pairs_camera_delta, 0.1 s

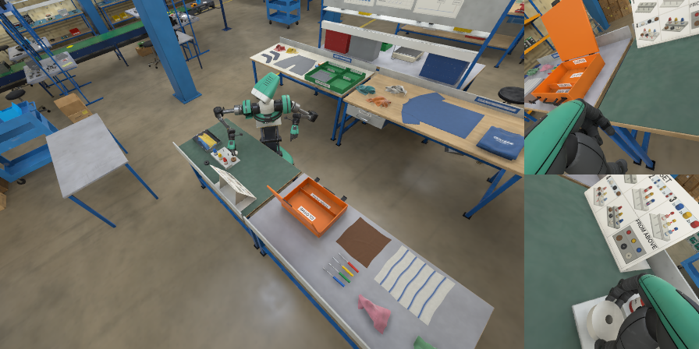R -278 -224 2233, 12 62 77, -11 78 -61, 49, tips 14 14 125, 24 79 126, 6 78 125, -10 43 56, -22 42 51. L 284 -350 2138, -7 67 74, 15 -72 68, 23, tips 15 -21 124, 15 -73 125, 6 -43 74, -10 -40 66, -21 -39 60. Base. Camera 1656, -12 -62 -78

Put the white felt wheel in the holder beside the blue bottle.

R: position x=-14 y=-11 z=+10 rotation rx=+0.0 ry=+0.0 rz=+0.0 grip=-15 thumb thumb_x=+0 thumb_y=+14 thumb_z=-1 index index_x=-1 index_y=-5 index_z=-1 middle middle_x=+0 middle_y=-7 middle_z=-2 ring ring_x=+0 ring_y=+0 ring_z=+0 little little_x=+0 little_y=+0 little_z=+0 | L: position x=+0 y=+0 z=+0 grip=-1 thumb thumb_x=+0 thumb_y=+0 thumb_z=+0 index index_x=+0 index_y=+0 index_z=+0 middle middle_x=+0 middle_y=+0 middle_z=+0 ring ring_x=+0 ring_y=+0 ring_z=-1 little little_x=+0 little_y=+0 little_z=-1 | base forward=+0 left=+0 turn_left=+0.0
